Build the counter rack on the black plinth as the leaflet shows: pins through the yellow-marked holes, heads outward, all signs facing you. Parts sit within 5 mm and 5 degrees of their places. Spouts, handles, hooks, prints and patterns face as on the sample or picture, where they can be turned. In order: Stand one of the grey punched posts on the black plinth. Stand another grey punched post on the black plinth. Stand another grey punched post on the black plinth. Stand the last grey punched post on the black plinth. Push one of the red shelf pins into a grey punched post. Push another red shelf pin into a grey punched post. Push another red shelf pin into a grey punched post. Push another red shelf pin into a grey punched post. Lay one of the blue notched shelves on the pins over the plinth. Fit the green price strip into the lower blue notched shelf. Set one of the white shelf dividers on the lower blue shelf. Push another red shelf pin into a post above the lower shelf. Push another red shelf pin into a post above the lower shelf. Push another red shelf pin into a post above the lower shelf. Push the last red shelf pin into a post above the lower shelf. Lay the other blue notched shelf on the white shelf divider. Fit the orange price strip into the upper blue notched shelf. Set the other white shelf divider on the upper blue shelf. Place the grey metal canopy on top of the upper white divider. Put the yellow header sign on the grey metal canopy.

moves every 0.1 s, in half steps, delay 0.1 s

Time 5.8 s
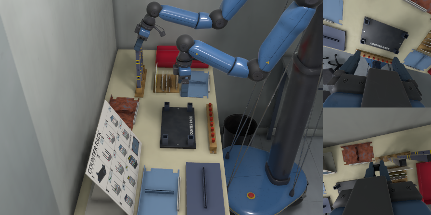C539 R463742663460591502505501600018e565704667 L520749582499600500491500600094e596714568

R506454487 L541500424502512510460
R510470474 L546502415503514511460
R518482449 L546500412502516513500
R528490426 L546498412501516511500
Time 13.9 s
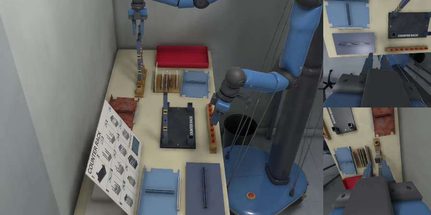C539 R464733683499598479400500504029e544683682 L548748528476597509525497597026e625719562

R500500500
hold
hold
hold
hold
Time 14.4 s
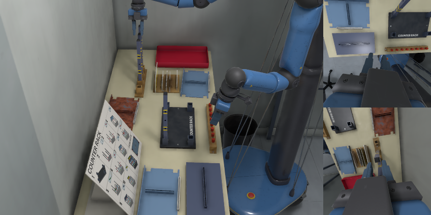C539 R464733683499598480400500504029e544683682 L548748527476597509525497597026e625719562

hold
R500510497
R500524494
R501534493
R500540492
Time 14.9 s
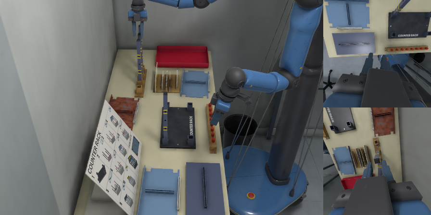C539 R464736682499598480400500504029e544683682 L548748527476597510525497597026e625719562

R500536492
R500528494500498500471
R500516497
R501506499
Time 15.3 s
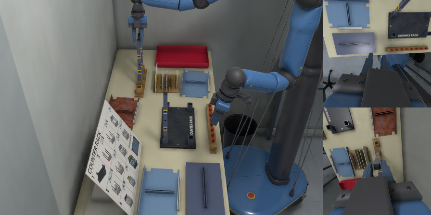C539 R464744680499598480400500504029e544683681 L548748527476597509525497597026e625719562

hold
hold
R500500500
hold
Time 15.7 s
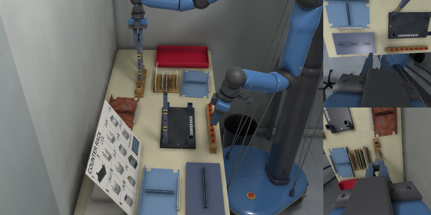C539 R464745680499598480400500504017e544683681 L548748527476597510525497597026e625719562

hold
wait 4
R499502501
hold
hold
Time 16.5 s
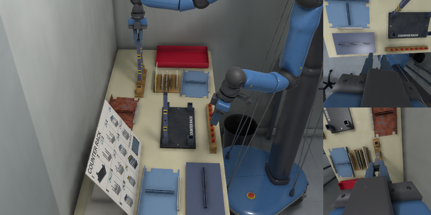C539 R464745680499598479400500504017e543683681 L548748527476597510525497597026e625719562

hold
R500488500
R500474500
R500456500
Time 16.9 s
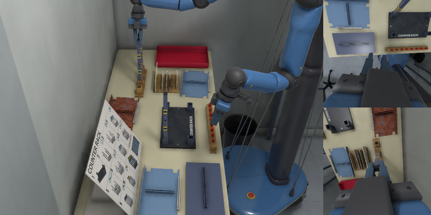C539 R464743680499598480400500504017e544683681 L548748527476597510525497597026e625719562

R501444499
R507450493
R510464482
R522474461499502501500
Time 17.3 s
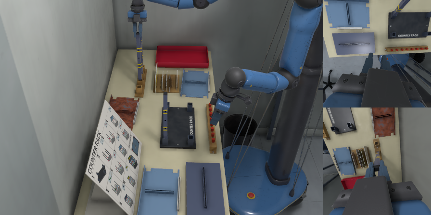C539 R464734680499598480400500504017e544683681 L548748527476597509525497597026e625719562

R533480436
R542490417497500503500
R543498407497500503500
R543504404497500503500
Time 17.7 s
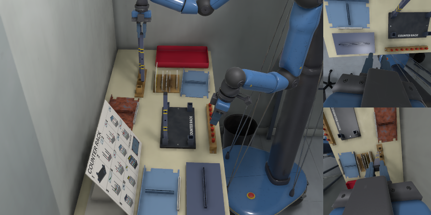C539 R471729667497598479400498505017e550692674 L548748528476597509525497597026e625719562

R543506404497500503500
R546508407497500503500
R546506407
R547504408499500501500
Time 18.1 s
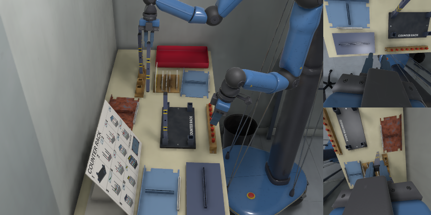C539 R481731645494597478400495505017e559700665 L548748527476597510525497597026e625719562

R549502409
R550502408
R550500408
R553498411
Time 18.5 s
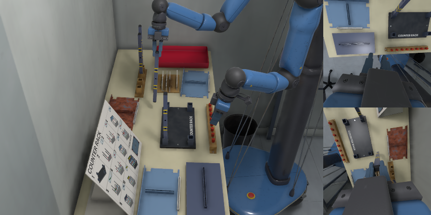C539 R493732622493597477400494505017e568705655 L548748527476597509525497597026e625719562

R553496411499500499500
R556496410500500497500
R554494412
R554492412501498499500
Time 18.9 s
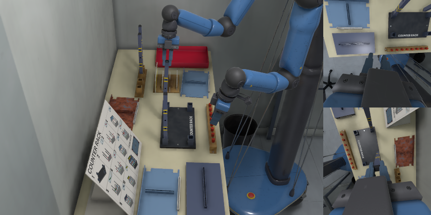C539 R503731604494597477400495505017e573706649 L548748527476597509525497597026e625719562

R556492410
R556494410501500496500
R556494413501500496500
R555494415501498496500
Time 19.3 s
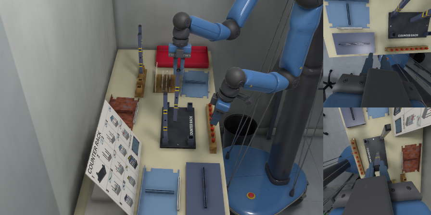C539 R515730584496598479400497505017e576705640 L548748527476597509525497597026e625719562

R553494416
R545498428500500497500
R535502443
R521504465
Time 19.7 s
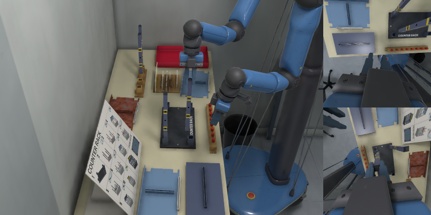C539 R527730565499598480400499504017e579702631 L548748527476597509525497597026e625719562

R509506484
R504502496
hold
hold
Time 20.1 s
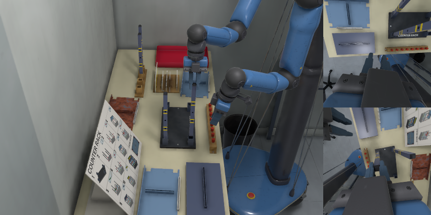C539 R530731560499598479400500504017e580701629 L548748527476597510525497597026e625719562

hold
R501508501
R500516503
R500522503
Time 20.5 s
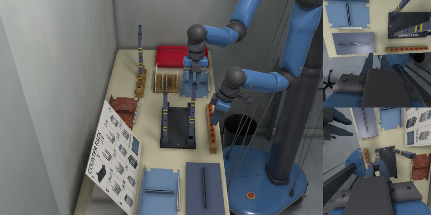C539 R530732560499598479400500504017e580701629 L548748527476597510525497597026e625719562

R500526500
R501536501
R501542501
R500534500
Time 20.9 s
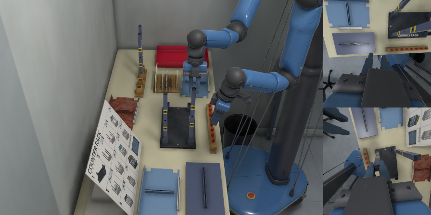C539 R530740561499598479400500504017e581703631 L548748527476597510525497597026e625719562

R500522500
R500510500
hold
R501502501
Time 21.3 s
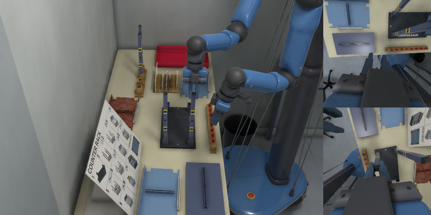C539 R530744560499598479400500504017e582703631 L548748527476597510525497597026e625719562

hold
R500502500500500500512
hold
hold
hold
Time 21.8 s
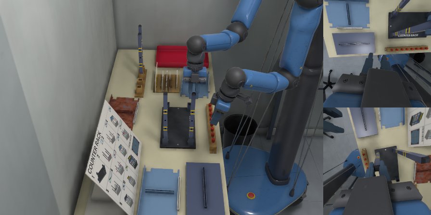C539 R530744561499598479400500504023e582703631 L548748527476597510525497597026e625719562

hold
hold
R501498501
R502486504
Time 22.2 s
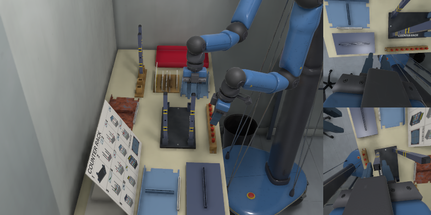C539 R530744560499598479400500504029e582703631 L548748527476597510525497597026e625719562

R500472506
R500462508
R499460510
R494472519499504501500
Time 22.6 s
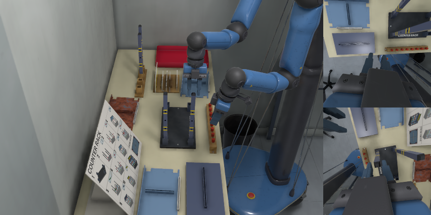C539 R530737562499598479400500504029e581703631 L548748527476597510525497597026e625719562

R486486533496510504500
R475496558493518507500
R465502578491524510500
R460504590488528513500
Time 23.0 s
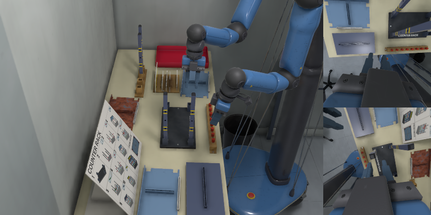C539 R527735569494597477401496512029e583706637 L548748527476597510525497597026e625719562

R457504596488530513500
R456506597488532513500
R456508597488532513500
R457506596488530513500
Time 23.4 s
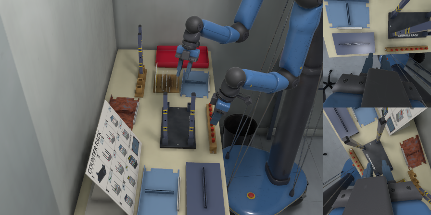C539 R516736593476592470408488538029e591715654 L548748528476597510525497597026e625719562

R457506596487532515500
R456506597487532515500
R455506599488532513500
R456506600488532513500
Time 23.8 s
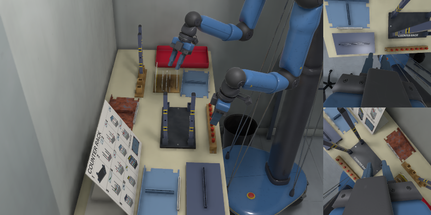C539 R508737613461587469420485558029e597717662 L548748527476597510525497597026e625719562

R457506599487532515500
R456506597487532515500
R456506600488530513500
R456508600490532515500
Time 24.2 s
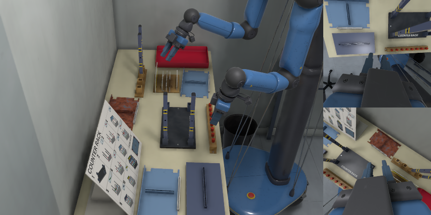C539 R497739638443577472441484579029e605719669 L548748527476597510525497597026e625719562

R456508600490532515500
R458506602488532513500
R458506602488532513500
R458506602488532513500
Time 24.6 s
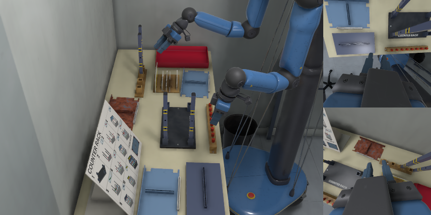C539 R488740658431569480460487591029e606719670 L548748527476597510525497597026e625719562

R458506602487532515500
R458506602487532515500
R459506597488530513500
R464506586489528512500
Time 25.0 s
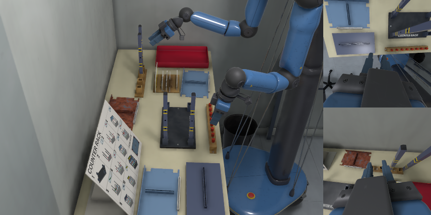C539 R479742681420560491485494599029e604719673 L548748527476597510525497597026e625719562

R471504568492522509500
R483502543495514506500
R490500523497508503500
R496500510
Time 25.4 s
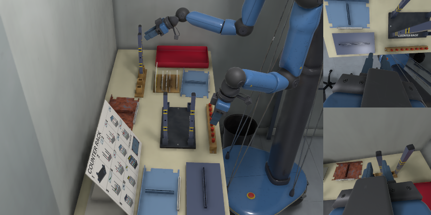C539 R473743697415553502502500600029e599718675 L548748528476597509525497597026e625719562

hold
hold
hold
hold
R500504500 L500504500
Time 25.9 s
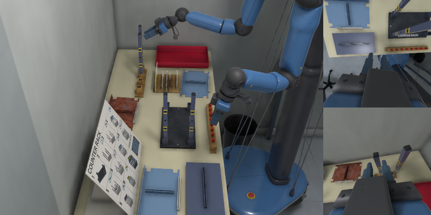C539 R472743698416553502503500600029e599718675 L548748527476597510525497597026e625719562

R500514500e501516499 L500514500e500514500
R500528500e501532499 L501530501e500532500
R500542500e501542499 L500542500e501542501
R500552500e501542499 L500552500e503542503
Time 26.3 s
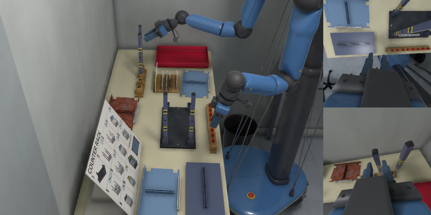C539 R472748698416553502503500600029e599721675 L548753528476597510525497597026e626723563

R500550500e501542499 L500550500e501542501
R500544500e501542499 L500542500e500542500
R500540500e500542500 L500538500e500540500
R500538500e500540500 L500538500e500540500
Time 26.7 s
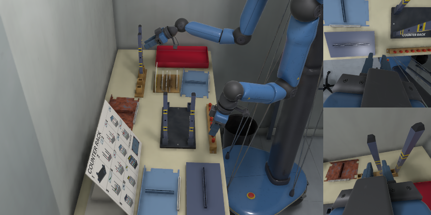C539 R472759698415553502503500600029e599731675 L548764527476597510525497597026e626732563

R500536500e501540499 L500536500e500540500
R500534500e501540499 L500536500e499540499
R500528500e500540500 L500528500e497540497
Re500524500 L500512500e497524497
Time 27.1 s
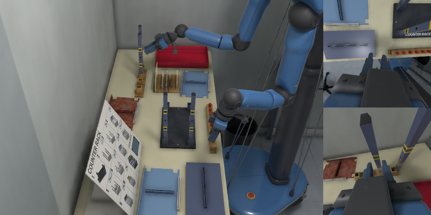C539 R472767698416553502503500600029e599740675 L548772527476597510525497597026e626741563

hold
hold
R503502500 L503502500
hold
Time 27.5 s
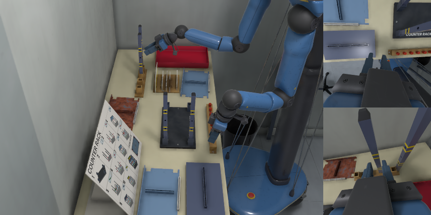C539 R472768698416553502503500600029e599743675 L548773527476597510525497597026e625744562

hold
R493504502501502501500
R486510501
R476516500499502501500
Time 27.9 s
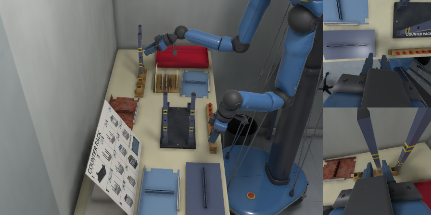C539 R471769698415553503504499600029e598742675 L548773527476597510525497597026e625744562

R469520502
R470518500
R477514501500500500471
R486508501
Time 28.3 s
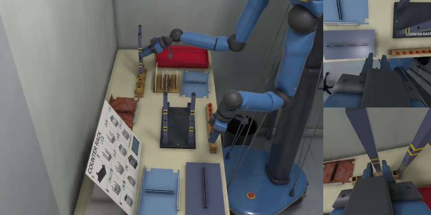C539 R465772698415553503504500600029e593741676 L548773527476597509525497597026e625744562

R493504499
hold
hold
hold
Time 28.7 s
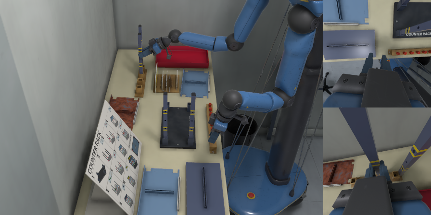C539 R464773698415553504504500600018e591741677 L548773527476597510525497597026e625744562

hold
R500486500
R500470500
R500452500
R501444499
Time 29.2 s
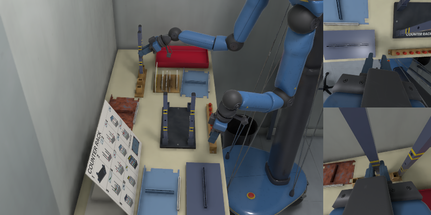C539 R464769698415553503504500600018e591741677 L548773527476597509525497597026e625744562

R505450488
R510464474
R520474448500500503500
R528478423499500504500
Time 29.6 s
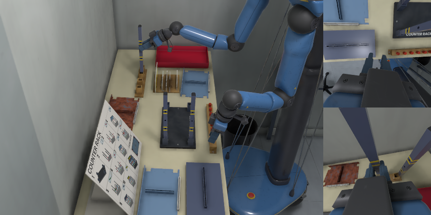C539 R465760694415553504504500600018e592741676 L548773528476597509525497597026e625744562

R534484407497500503500
R537490402497500503500
R540494401497500503500
R543498401
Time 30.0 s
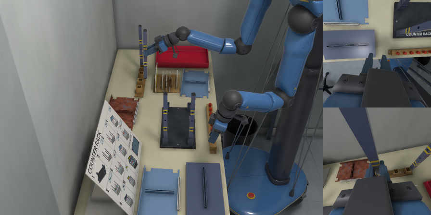C539 R474757670414551503505502600018e603743670 L548773527476597509525497597026e625744562

R545500401
R548500404
R553500408
R557502409503500500500
